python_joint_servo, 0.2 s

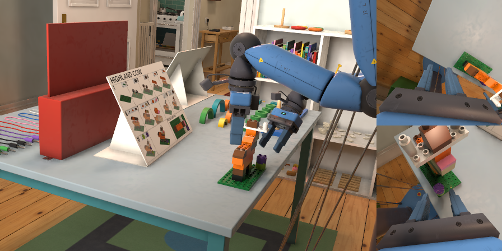R joints 10 -30 106 41 -71 90, 281 -109 78, 24 59 -77, 93 -37 0, 49. L joints -4 -23 130 0 -107 -154, 289 201 183, 0 0 -100, 38 -93 0, 33. Torso joints 773. Base. Camera -66 1207 520, 42 -86 -29, -89 -46 7
right.servo_j([0.167, -0.525, 1.846, 0.717, -1.241, 1.572])
right.gripper.move(0.049)
left.servo_j([-0.072, -0.397, 2.268, -0.001, -1.869, -2.683])
left.gripper.move(0.033)
torso.move(0.773)
base.move(0.000, 0.000, 0.000)

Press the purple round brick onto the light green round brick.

right.servo_j([0.224, -0.568, 2.023, 0.472, -1.394, 1.659])
right.gripper.move(0.089)
left.servo_j([0.055, -0.503, 2.408, -0.002, -1.904, -2.809])
left.gripper.move(0.073)
